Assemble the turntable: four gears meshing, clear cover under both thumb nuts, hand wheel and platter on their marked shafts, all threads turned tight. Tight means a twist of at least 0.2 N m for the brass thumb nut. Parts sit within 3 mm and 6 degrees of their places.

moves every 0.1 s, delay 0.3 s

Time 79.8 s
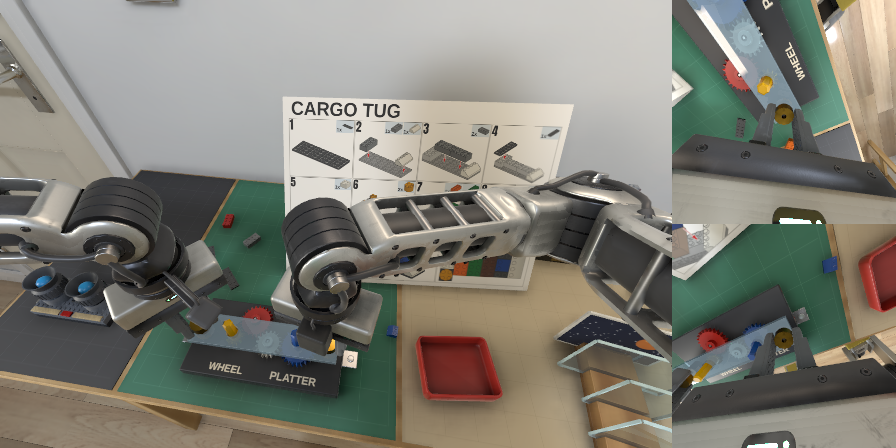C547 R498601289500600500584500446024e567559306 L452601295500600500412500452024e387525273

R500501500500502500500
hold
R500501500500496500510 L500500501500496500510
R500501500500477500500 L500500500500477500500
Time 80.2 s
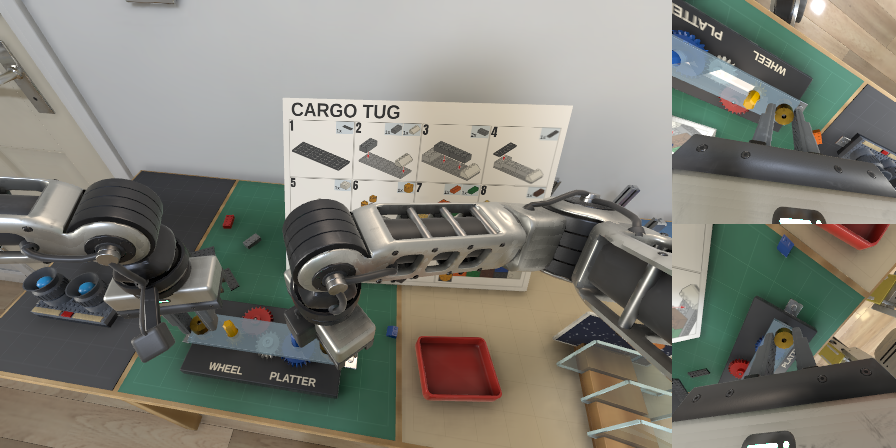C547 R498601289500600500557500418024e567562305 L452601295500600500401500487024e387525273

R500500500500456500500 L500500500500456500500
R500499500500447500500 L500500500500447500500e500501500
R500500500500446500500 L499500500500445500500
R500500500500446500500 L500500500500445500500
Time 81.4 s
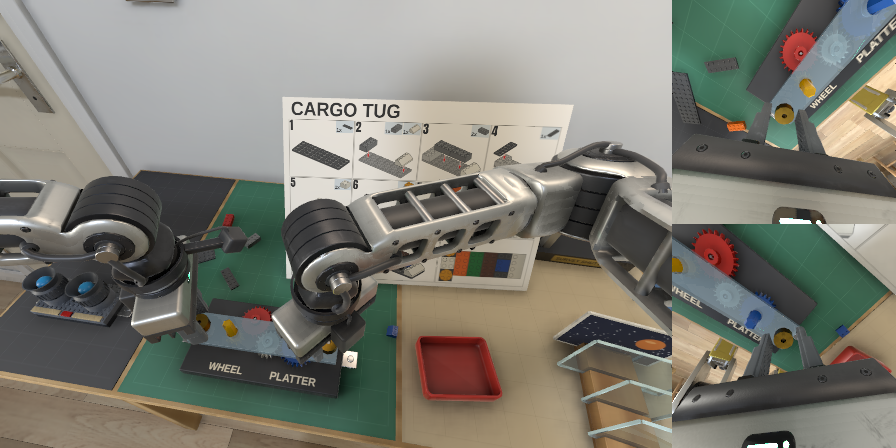C547 R498601289500600501560499580034e567547310 L452601295500600500547500412034e386529272

R500500500500446500500 L500500500500445500500e499502499
R500500500500447500500 L500500500500445500500
R500500500500447499500 L500500500500445500500
R500499500500446499500 L500500500500445500500
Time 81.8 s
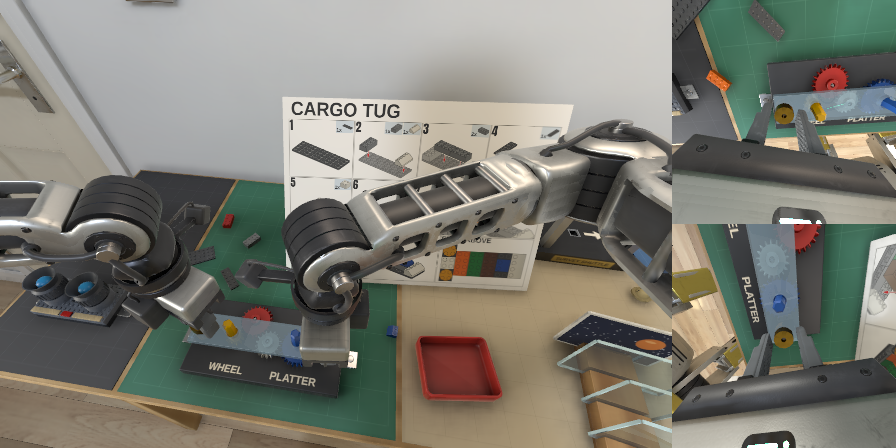C547 R498601289500600501481499598034e567542312 L452601295500600500597500477034e386530271

R500499500500446500500 L500500500500445501500e499502500
R500500500500446500500 L500500500500445501500
R500500500500446500500 L500500500500444500500
R500500500500446500500 L500500500500444500500
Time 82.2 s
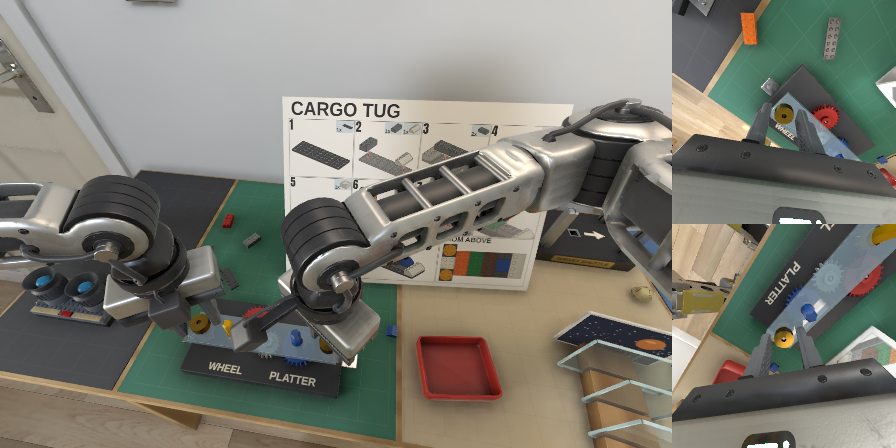C547 R498601289500600501415500553034e566538312 L452601295500600500582500557034e385532271

R500500500500450500500 L500499500500449500500e501502500
R500500500500469499500 L500500500500469500500
R500500500 L500500500500489500500
R500500500500499500500
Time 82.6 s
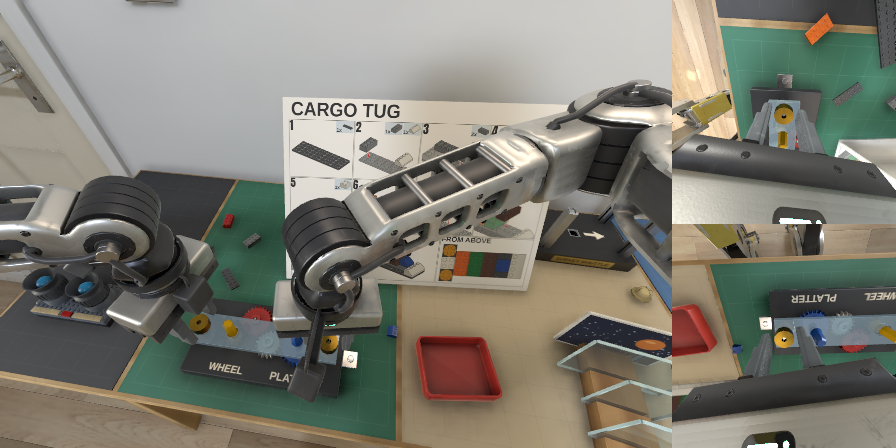C547 R498601289499600500403499474034e566535313 L452601295500600500512500599034e385534271

hold
R500500500500504500466 L500500500500504500466
R500500500500523500500 L500500500500524500500
R500500500500543500500e502503500 L500500500500545500500
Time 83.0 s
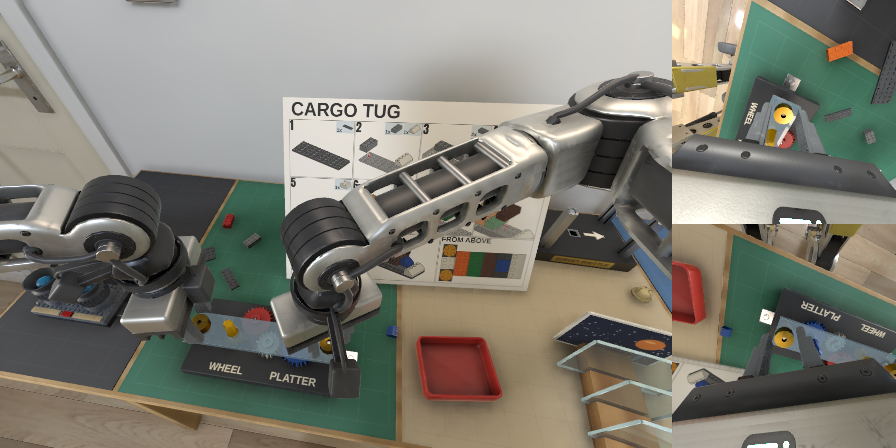C547 R498601289500600500410500457034e565534313 L452601296500600500493500600034e385534271

R500500500500552500500 L501500500500553500500
R500500500500554500500 L501500500500555500500e500493502
R500500500500554501500 L501500500500556500500
R500500500500554501500 L501500500500555500500
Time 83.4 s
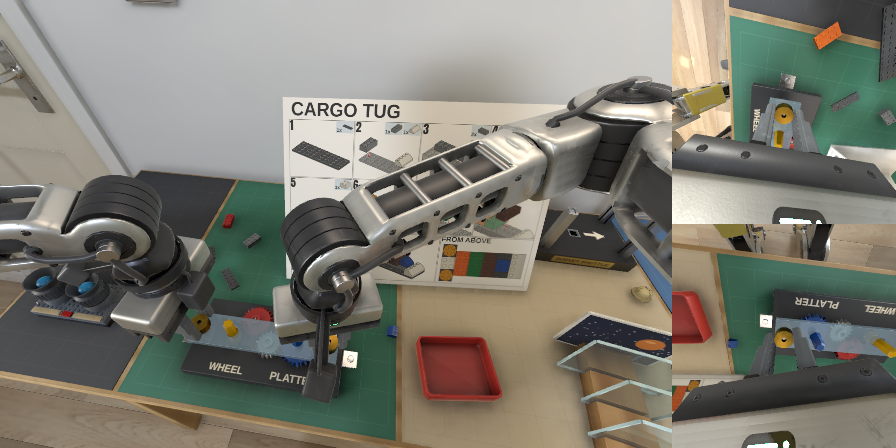C547 R498601289500600500400500500025e565536313 L452601295500600500538500593024e385533271

R500500500500554500500 L501500500500555499500
R500500500500554500500 L501500500500555500500e500496501
R500500500500554501500 L501500500500555500500
R500500500500554501500 L501500499500556500500e500495501
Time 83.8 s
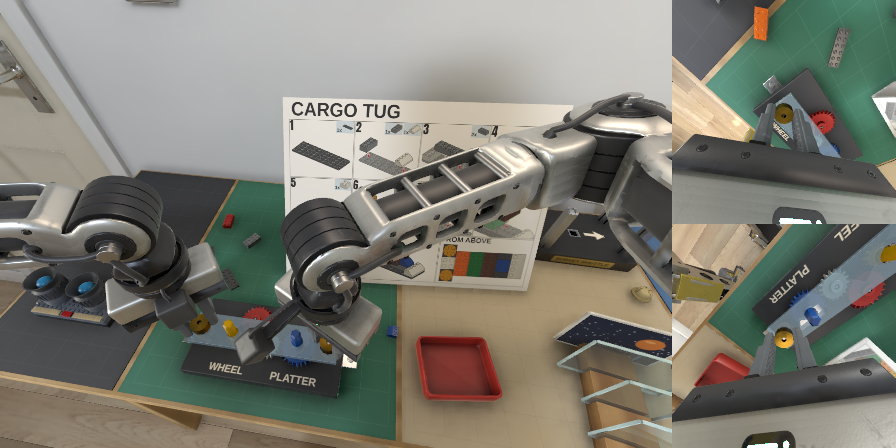C547 R498601289500600500432500574025e566540312 L452601295500600500594500533024e386532271

R500500500500554500500 L501500499500556500500
R500500500500554500500 L501500499499555500500
R500500500500554500500 L501500499499555500500e500493502
R500500500500554500500 L500500499499555500500
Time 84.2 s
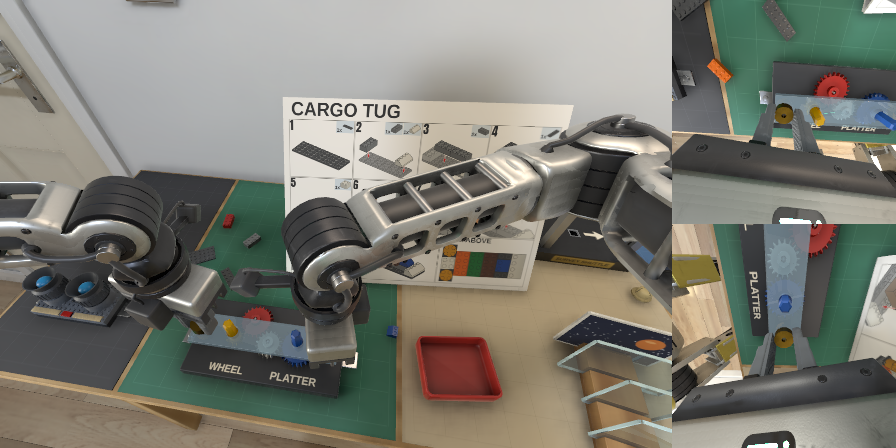C547 R498601289500600500509500600025e567545311 L452600295500600500587500451024e386529272

R500500500500554500500 L500500499499555500500
R500500500500554500500 L500500499499555500500
R500500500500554500500e500506498 L500500499499555500500e501495501
R500500500500554500500 L500500499499555500500
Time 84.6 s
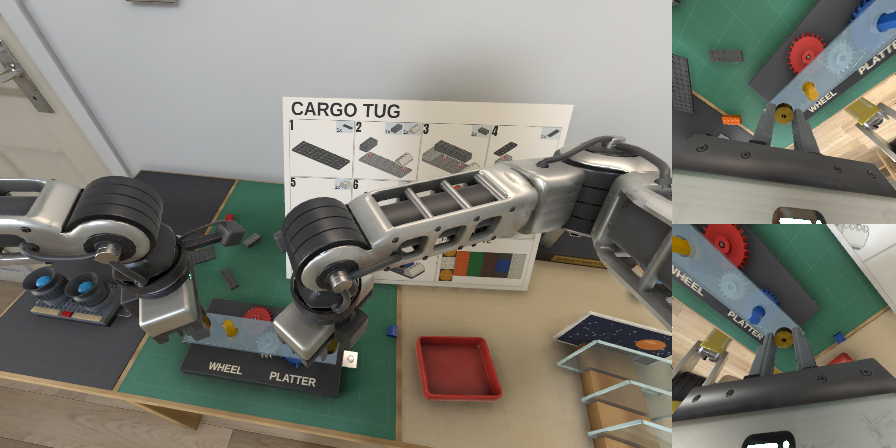C547 R498601289500600500579500561025e567550309 L452601295500600500522500402024e386527272

R500500500500554500500 L500500499499556500500
R500500500500554500500 L500500499499556500500e501495501
R500500500500554500500 L500501499499555500500
R500500500500550500500 L499501500500551500500
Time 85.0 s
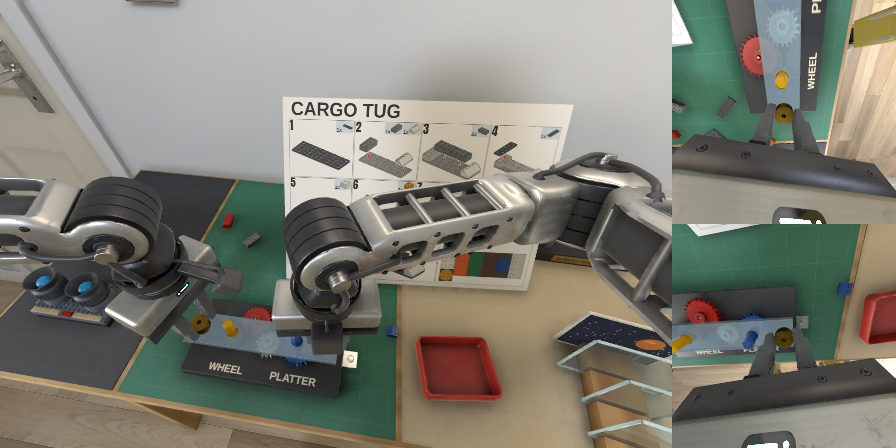C547 R498601289500600500599500483025e567554308 L452601295500600500441500419024e386526273

R500500500500531500500 L499500500500532500500
hold
hold
R500500500500500500500
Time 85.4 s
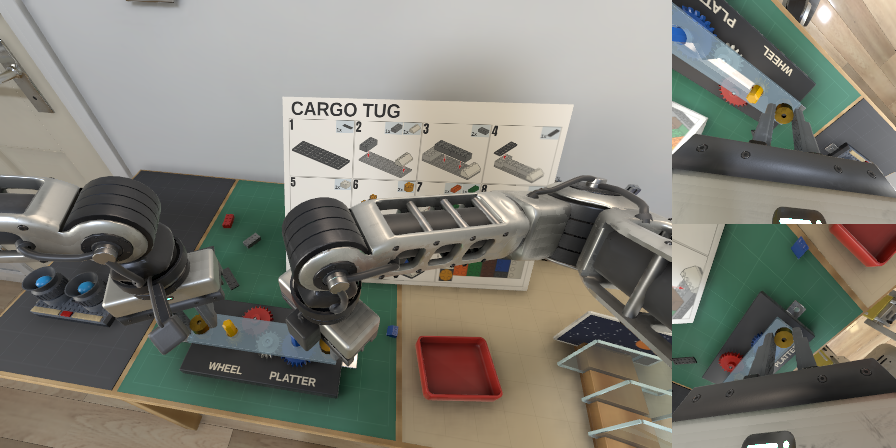C547 R498601289500600500560500420025e567559306 L452601295500600500401500483024e386525273

R500500500500496500510 L500500500500496501510
R500500500500477500509 L500500500500477500500e501498501
R500500500500457500500 L500500500500456500500
R500500500500448500500 L500500500500446500500
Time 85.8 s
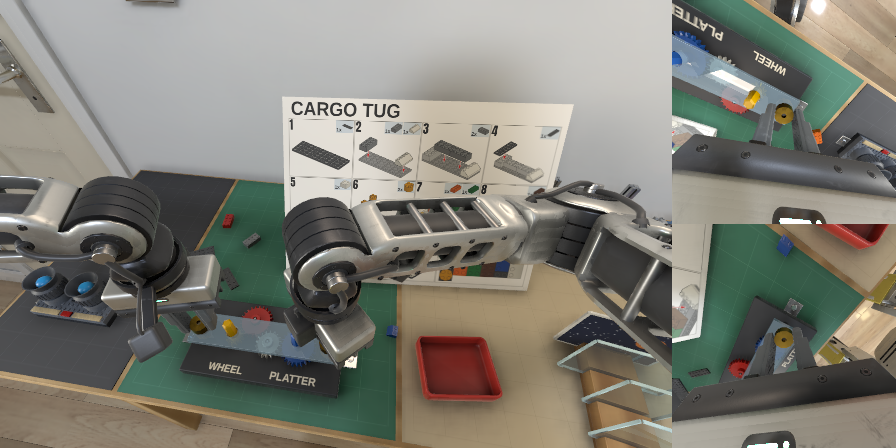C547 R498601289500600500558500418026e567559306 L452601295500600500401500486029e387525273

R500500500500446500500 L500500500500445500500
R500500500500446500500 L500500500500445500500e499504499
R500500500500446500500 L500500500500445500500
R500500500500446500500 L500500500500445500500
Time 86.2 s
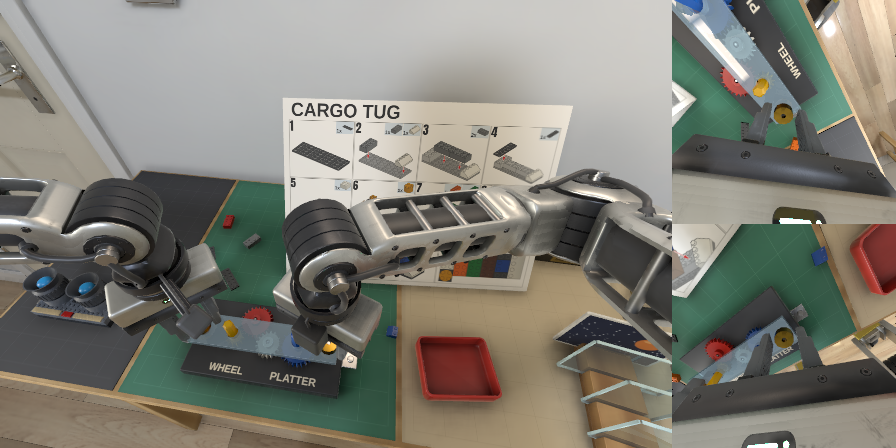C547 R498601289500600500595500469034e567554308 L452601295500600500430500429034e386526273

R500500500499446500500 L500500500500445500500e499501500
R500500500499446500500 L500500500500445500500
R500500500500446501500 L501500500500445500500
R500500499500446501500 L500501500500445500500
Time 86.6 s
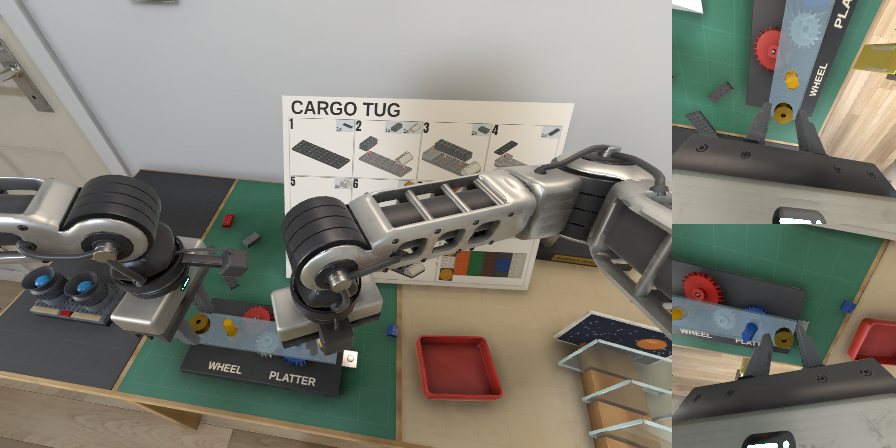C547 R498601289500600500587500550034e567548310 L452600295500600500507500400034e386527272

R500499500500446500500 L500500500500445500500
R500500500500446500500 L500500500501444500500e501501500
R500500500500446500500 L500500500501444500500
R500500500500446500500 L500500500500445500500
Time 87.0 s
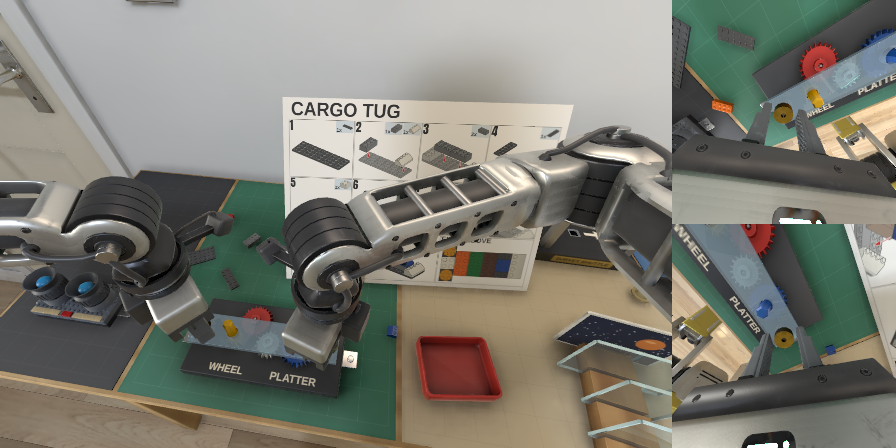C547 R498601289500600500522501598034e567544311 L452601295500600499579500439034e386530272

R499500500500446501500 L500500500499445500500
R500500500500446501500 L500500500500445500500
R501500500500446500500 L500500500500445500500e501502500
R500500500500446500500 L500500500500445500500
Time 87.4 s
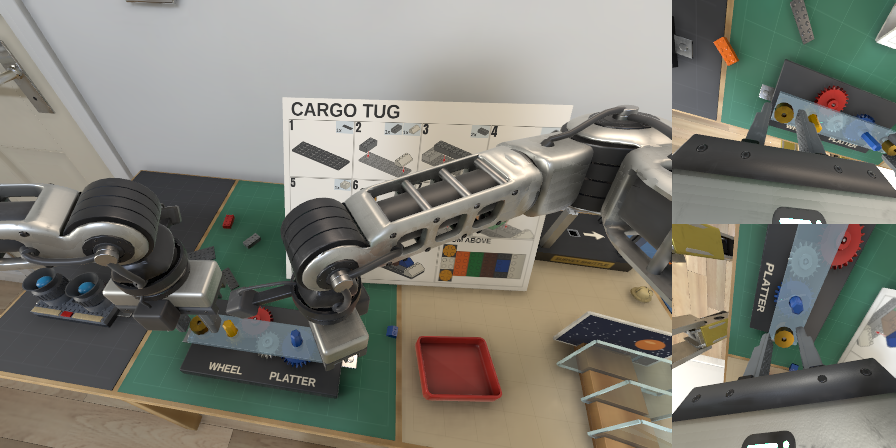C547 R498601289500600500443500582034e566540312 L452601295500600500598500519034e385532271

R500500500500446500500 L500500500500445500500
R500500500500446500500 L500500500500445500500
R500500500501449500500 L500500500500449500500e501503500
R500500500500469500500 L500500500500468500500
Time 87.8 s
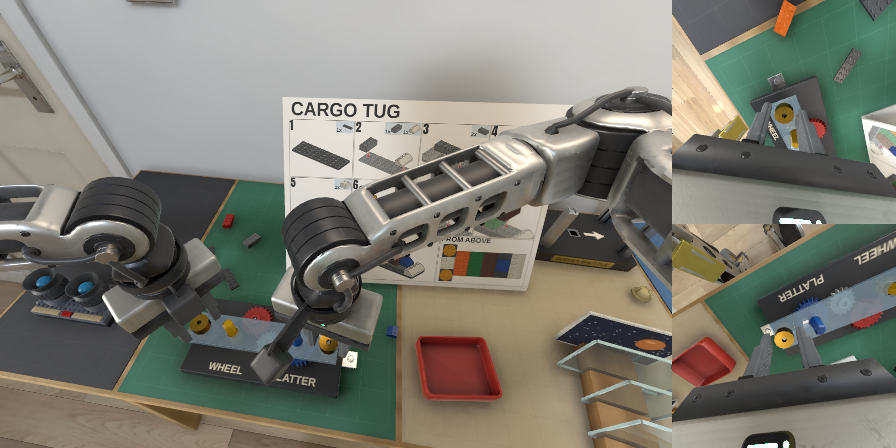C547 R498601289500600500401500514034e566536313 L452601295500600500551500586034e385534271

R500500500500489500500 L501500500500489500500
hold
hold
R500499500500524500466 L499500500500524500466
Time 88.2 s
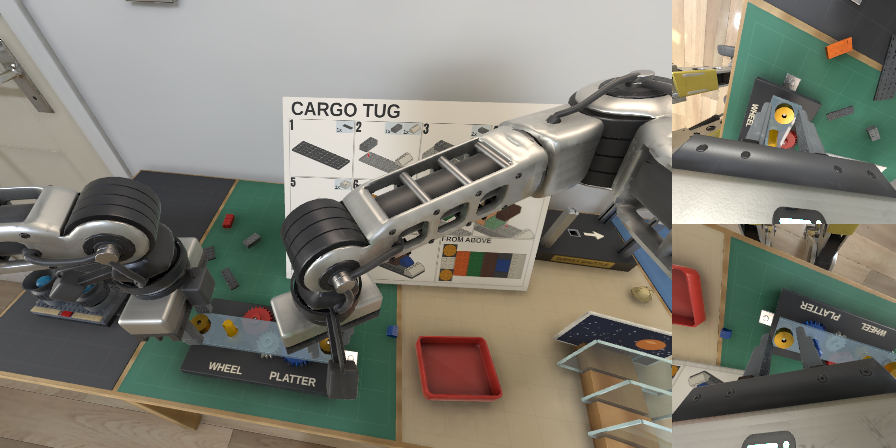C547 R498601289500600500410500456034e565534313 L452601295500600500493500600034e385534271

R500500500500547500500 L499500500500547500500
R500500500500554500500 L499500499500555500500e501494501
R500500500500554500500 L499500499500555500500
R500500500500554500500 L499500499500555500500
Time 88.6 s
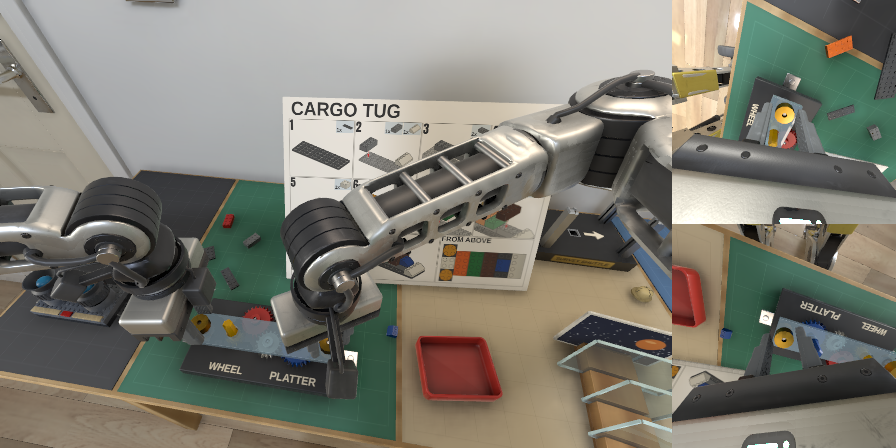C547 R498601289500600500402500479024e565535313 L452601295500600500518500598025e385534270

R500500500500554500500e502506499 L499500499500555500500
R500500500500554500500 L499500500500555501500
R500500500500554500500 L498500500500555500500e501493501
R500500500500555500500 L498500500500556500500
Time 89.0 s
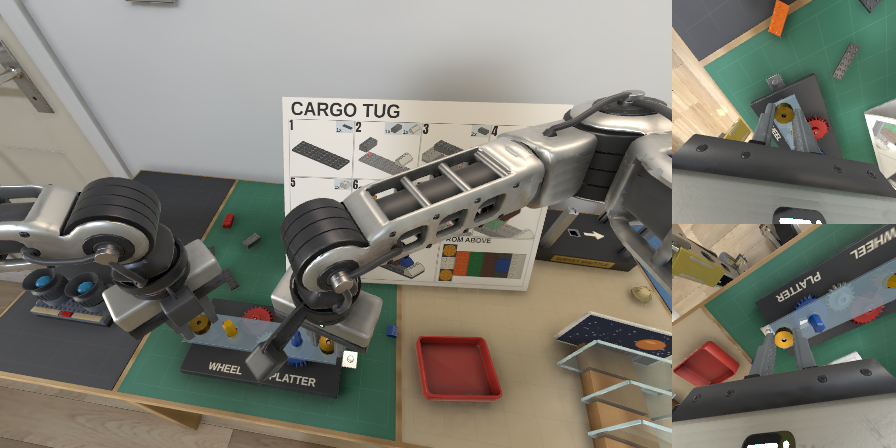C547 R498601289500600500418500558024e566539312 L452601295500600500585500552025e385532271

R500500500500555500500 L498500500500556501500
R500500500500554500500 L498500500500555501500
R500500500500554500500 L498500501500555500500e501495501
R500500500500554500500 L498500501500555500500
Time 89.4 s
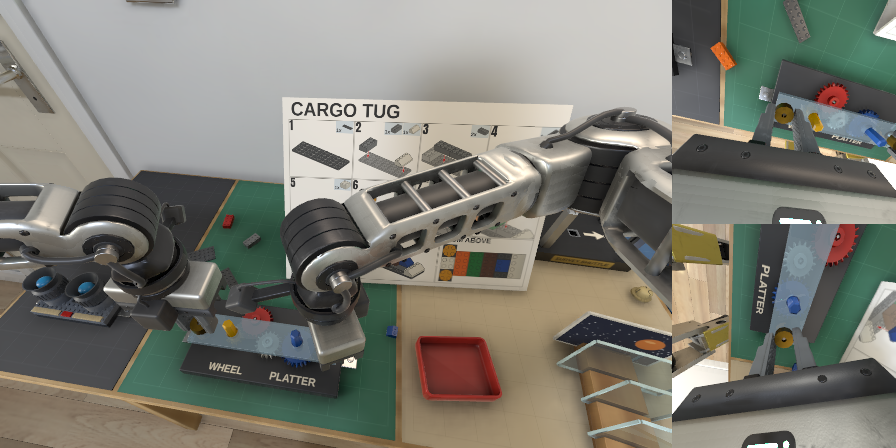C547 R498601289500600500488500599024e566543311 L452601295500600500595500470025e385530271

R500500500500554500500 L498500501500555501500
R500500500500554500500 L498500501500555501500e501495503
R500500500500554500500 L499500501500555500500
R500500500500554500500 L499500502500555500500
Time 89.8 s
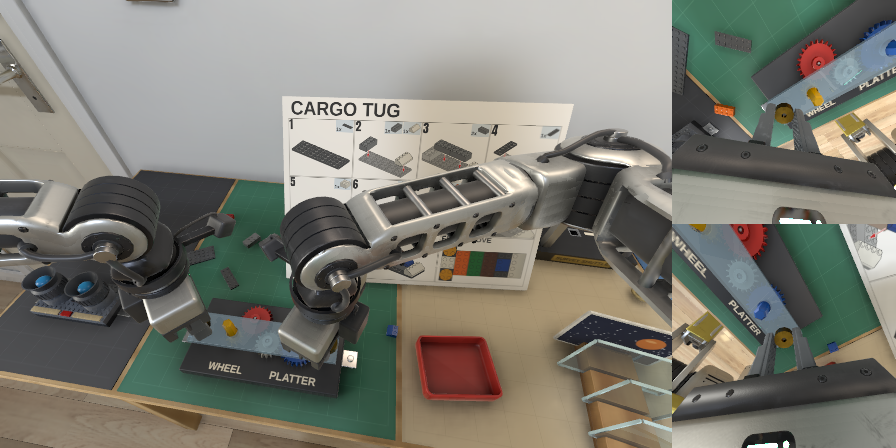C547 R498601289500600500565500576024e567548310 L452601295500600500541500409025e386528272

R500500500500554500500e500508497 L499500502500555500500e502494502
R500500500500555500500 L499500502500555500500
R500500500500555500500 L500500501501556500500
R500500500500554500500 L500500501501556500500
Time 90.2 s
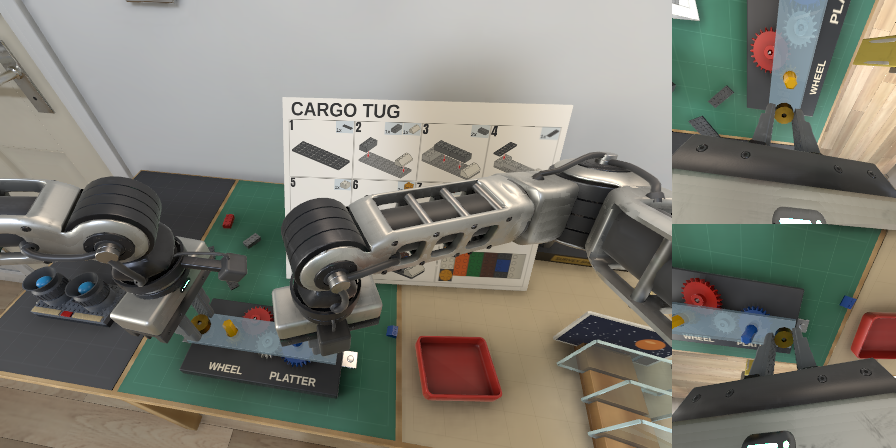C547 R498601289500600500600500504024e567553308 L452601295500600499459500409025e386526273

R500501500500550500500 L500500501500551500500e502495502
R500500500500531500500 L500500501500531500500
R500500500500511500500 L500500501500511500500
hold
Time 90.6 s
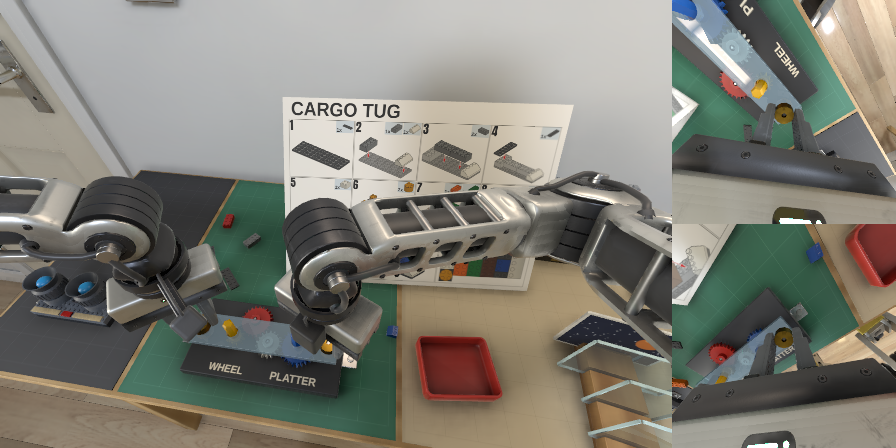C547 R498601289500600500570500429024e567559306 L452601295500600500405500470025e387525273

hold
R500500500500476500510 L500500501501476500510
R500500500500453500500 L500500501501453500509
R500500501500447500500 L500500501500445500500e500502500
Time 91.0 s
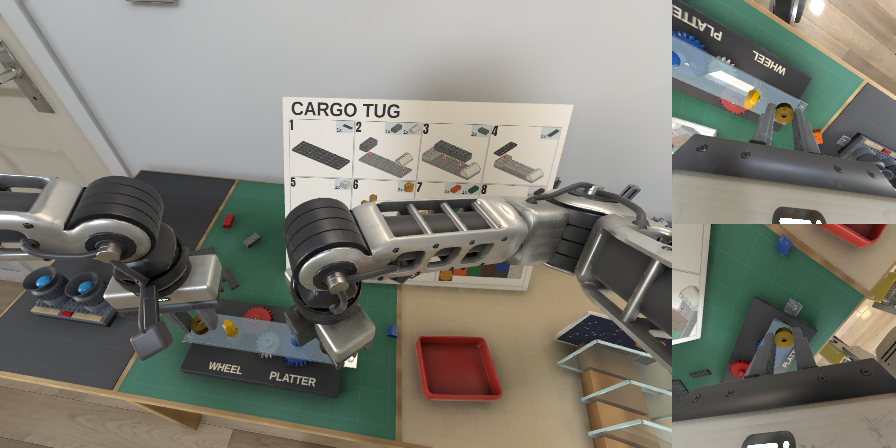C547 R498601289500600500556500417024e567560306 L452601296500600499401500488025e387524273

R500500500500446500500 L500500500500444500500
R500500500500446500500 L500500500500444500500
R500500500500446500500 L500501499500445500500
R500500500500446500500 L500500500500445500500e499503499
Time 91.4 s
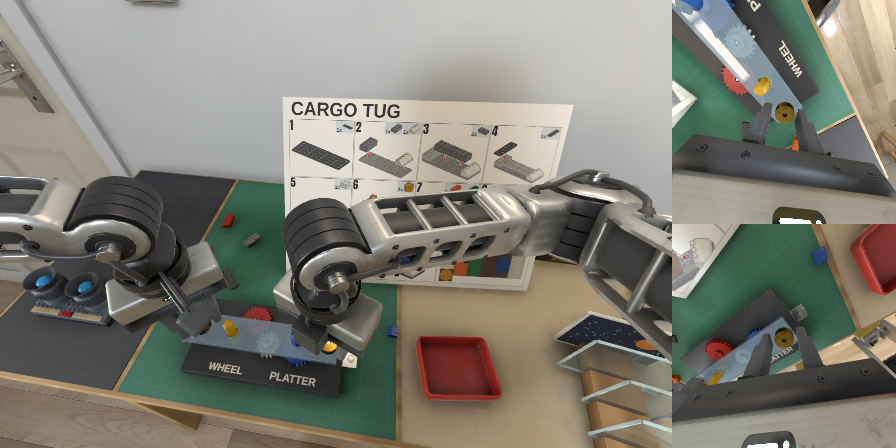C547 R498601289500600500595500469034e567554308 L452601296500600500430500429034e387526273

R500500500500446500500 L500500500500445500500
R500499500499445500500 L500500500500445500500
R500499500499445500500 L500500499500445500500
R500500500500446501500 L500500500500444500500e501502500
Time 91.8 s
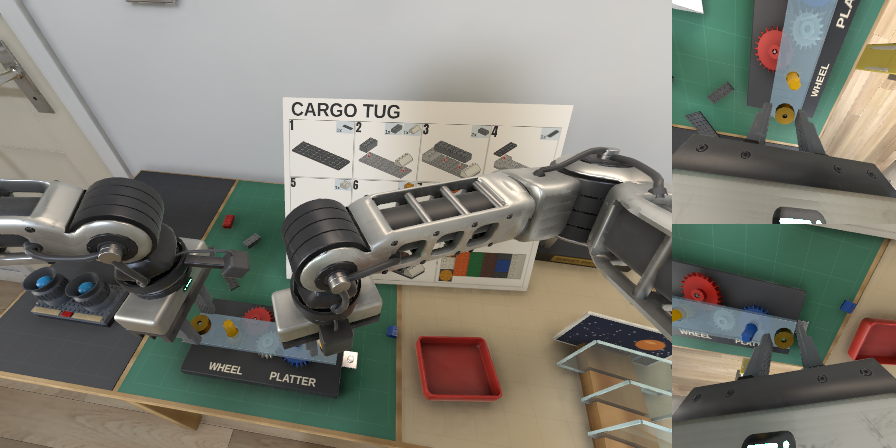C547 R498601289500600500587500549034e567549310 L452601296500600500507500400034e386528272

R500500500500446501500 L500500500501444500500
R500500500500446500500 L500500500501445500500
R499500500500446500500 L500500499500445500500
R500500500500446500500 L500500500500445500500e500502500
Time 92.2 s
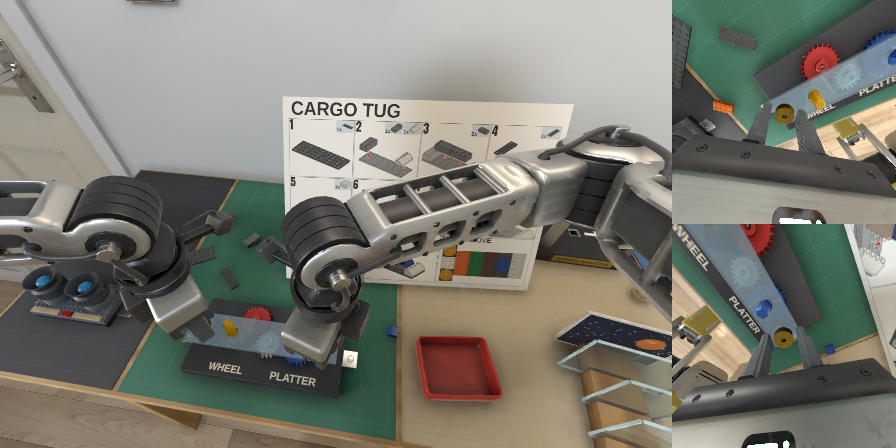C547 R498601289500600500522500598034e567544311 L452601296500600500580500439034e386530272

R500500500500446500500 L500500500500445500500
R500500500500446500500 L500500500500445500500
R500500500500446500500 L500500500500445500500
R500499500500446500500 L500500500500444500500e501503500
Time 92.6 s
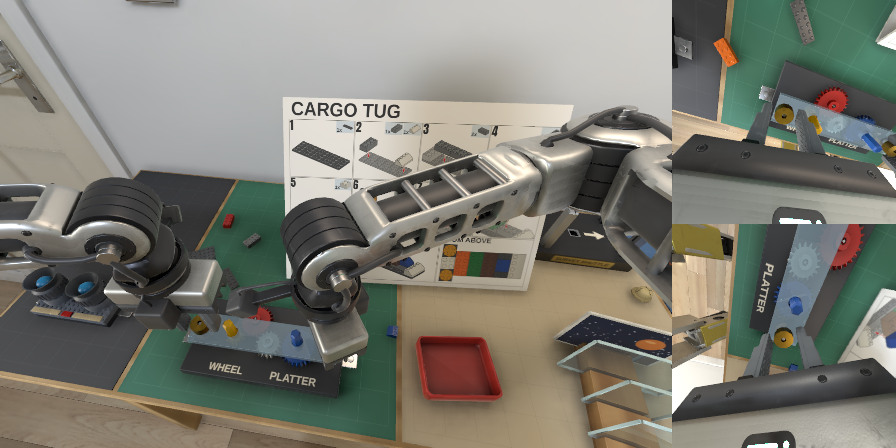C547 R498601289500600500443500582034e566540312 L452601296500600500598500519034e386531271

R500499500500445500500 L500500500500444500500
R500500500499445500500 L500500500500445500500
R500500500500450500500 L499500500500449500500
R500500500500469500500 L500500500500468500500
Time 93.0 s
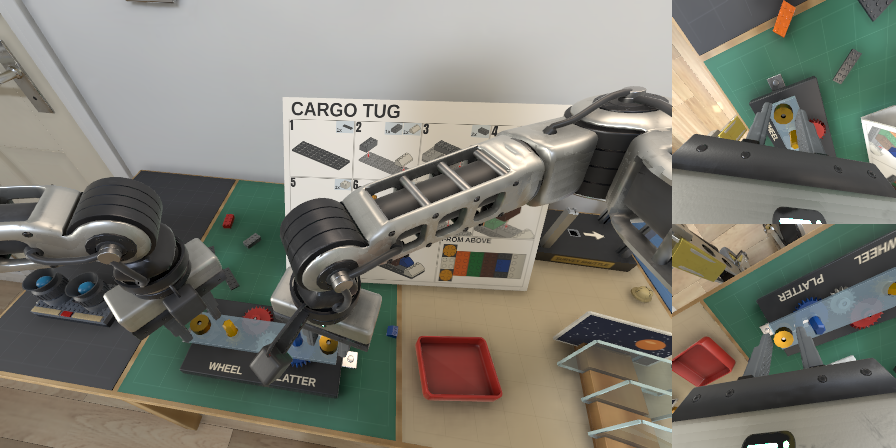C547 R498601289500600500401500513034e565536313 L452601296500600500550500586034e385534271

hold
hold
hold
R500500500500523500466 L500500500500523500466e501494502
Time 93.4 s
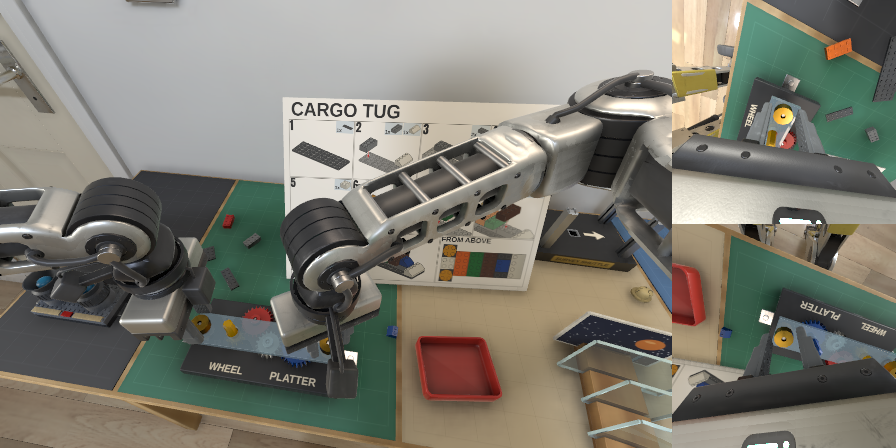C547 R498601289500600500410500456034e565534313 L452601296500600500493500600034e385536270

R500500500500546500500 L500500500500547500500
R500500500500554500500 L500500500500555500500
R500500500500554500500 L501500500500555500500
R500500500500554500500e502506499 L501500500500555500500e501494502
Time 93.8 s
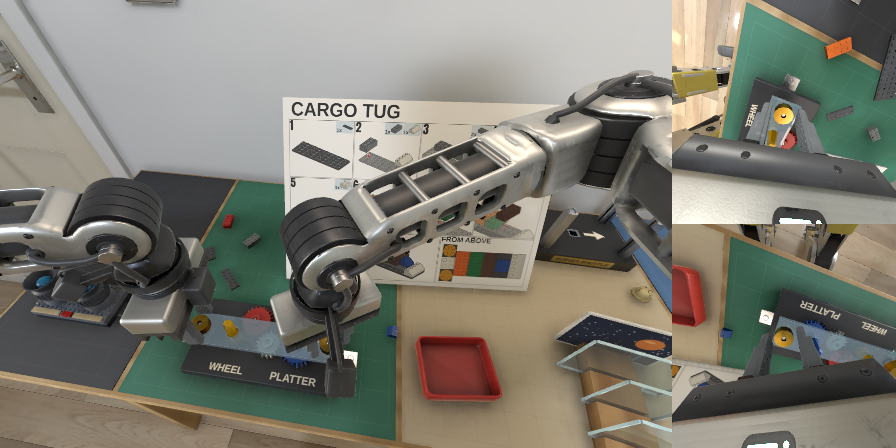C547 R498601289500600500402500478025e565535313 L452601295500600500517500599025e385534271

R500500500500554500500 L501500499500555500500
R500500500500554500500 L501500499500555500500
R500500500500555500500 L501500499499556500500
R500500500500555500500 L500500499499556500500e501493502
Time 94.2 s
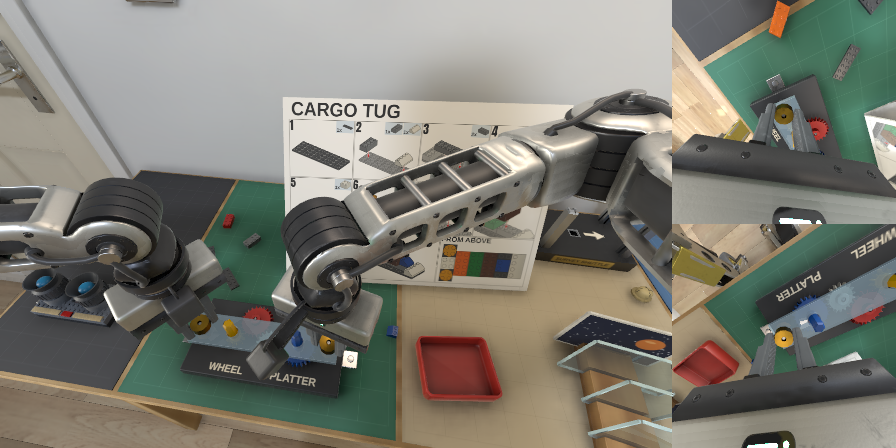C547 R498601289500600500418500557024e566539312 L452601295500600500585500553024e386532271

R500500500500554500500 L500500498500555500500
R500500500500554500500 L500500498500555500500
R500500500500554500500 L500500498499555500500
R500500500500554500500 L499500498499555501500e501495502
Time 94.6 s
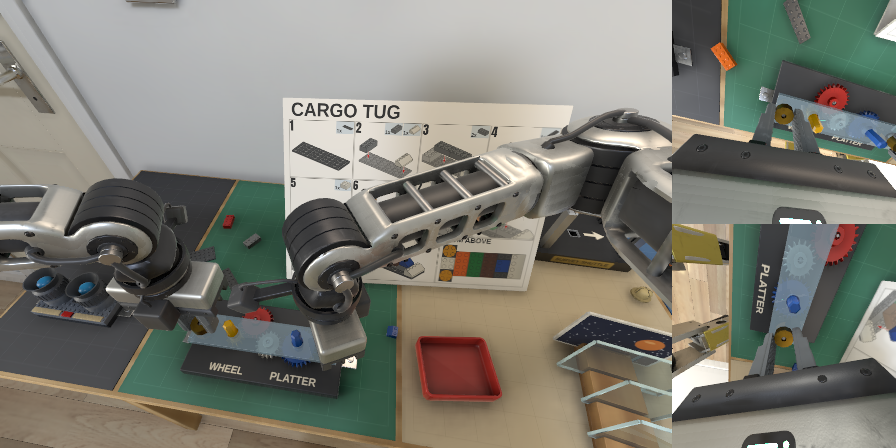C547 R498601289500600500487500599024e567544311 L452602295500600500596500471024e386530272

R500500500500555500500 L499500498499555501500
R500500500500555500500e500510497 L499500498499556500500
R500500500500554500500 L499500498499556500500
R500500500500554500500e500506498 L498500499500555500500e501494501
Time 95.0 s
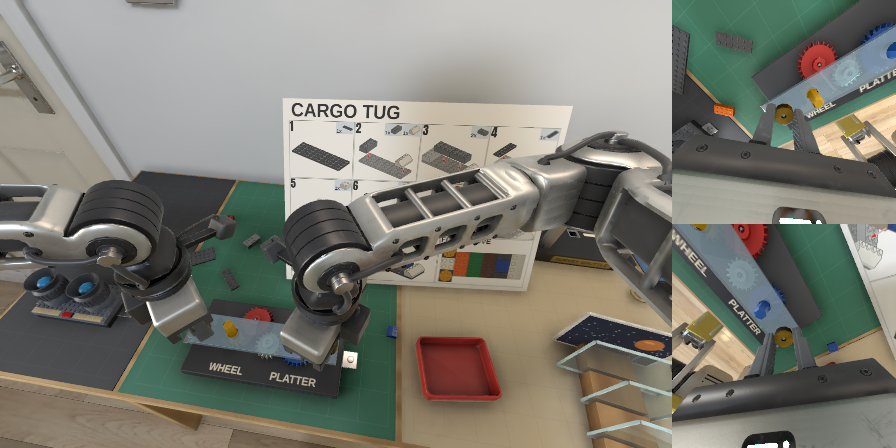C547 R498601289500600500565500576024e567549310 L452601295500600500542500409024e386528272

R500500500500554500500 L498500499500555501500
R500501500500554500500 L498500499500555501500
R500501500499555500500 L498500499500555501500
R500501500499555500500 L498500500499555501500e502494502
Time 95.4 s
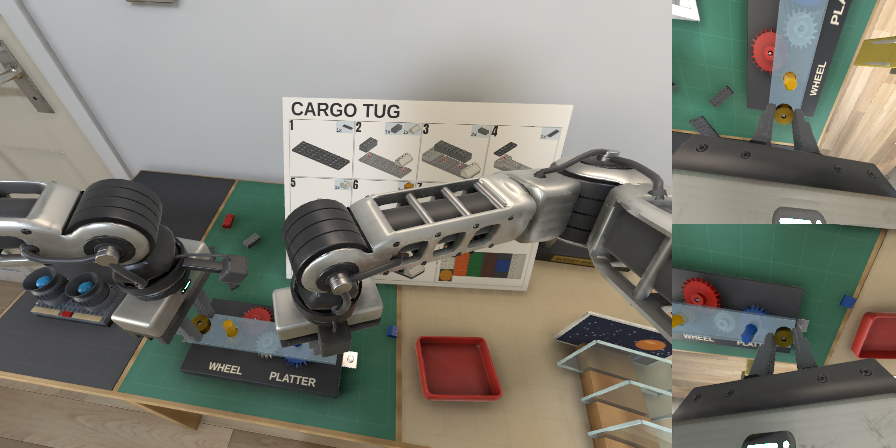C547 R498601289500600500600500504024e567552309 L452601295500600500460500408024e386526273

R500501500500550500500 L498500500499551501500
R500501500500531500500 L498500500500532501500
hold
hold
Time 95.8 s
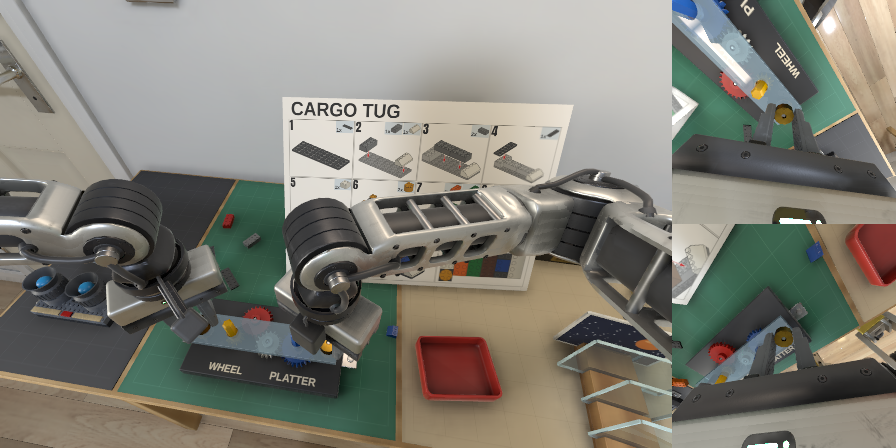C547 R498601289499600500570500429024e567558306 L452601295500600500405500469024e387524273

hold
R500500500500477500510 L498500500500476500510
R500500500500454500500 L498500500500453500500e500501499
R500500500500446500500 L499500500500445500500
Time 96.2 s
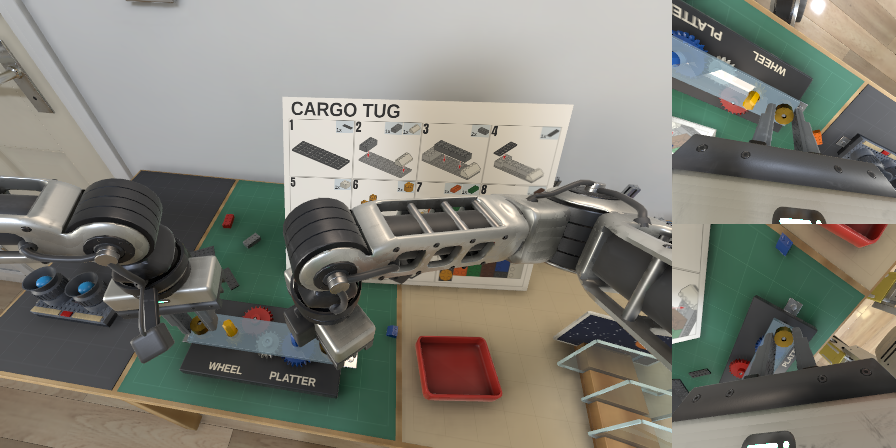C547 R498601289499600500556500417024e567559306 L452601295500600500401500487024e387524273

R500500500500446500500 L501500500500444501500
R500500500500446500500 L500500500500445500500
R500500500500446500500 L500500500500445500500
R500500500500446500500 L500500500500445500500e500503500
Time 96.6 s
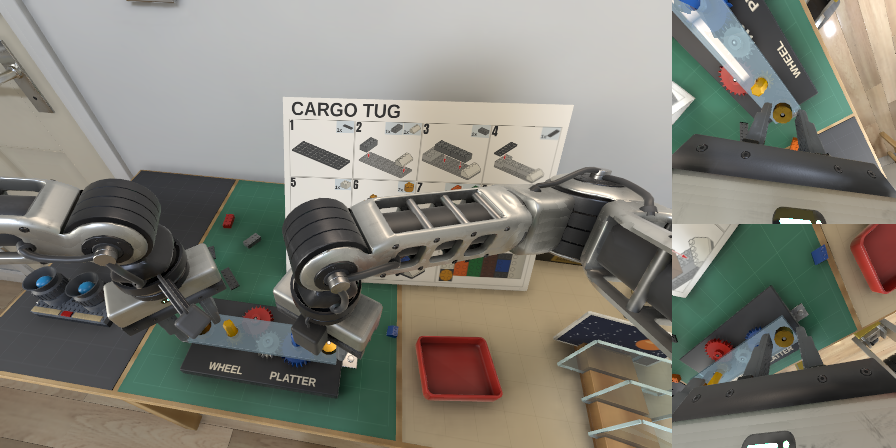C547 R498601289500600500595500469034e567554308 L452601295500600500430500428034e386526273

R500500500500446500500 L500500500500445500500
R500500500500445501500 L500500500500445500500
R500500500500445501500 L500500500500445500500
R500500500500446500500 L500500500500445500500e501502500
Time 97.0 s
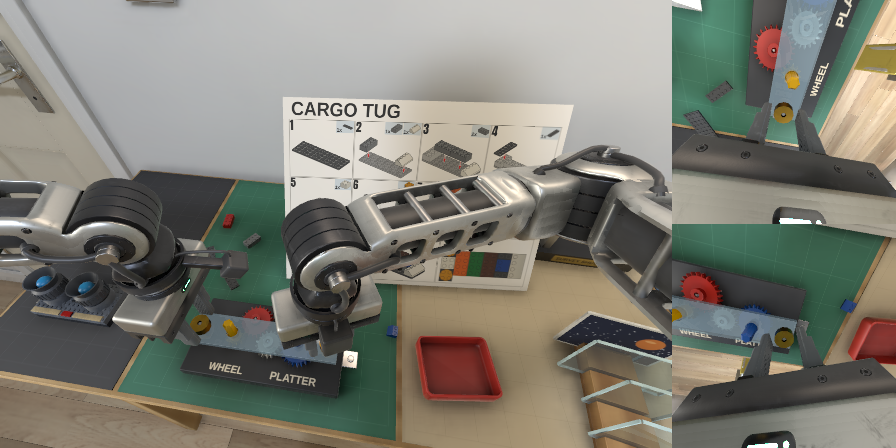C547 R498601289500600500587500549034e567548310 L452601295500600500507500400034e386528272

R500499500500446500500 L500500500501445501500
R500500500500446500500 L500500500501445501500
R500500500500446500500 L500500500500445500500
R500500500500446500500 L500500500500445499500e499503498
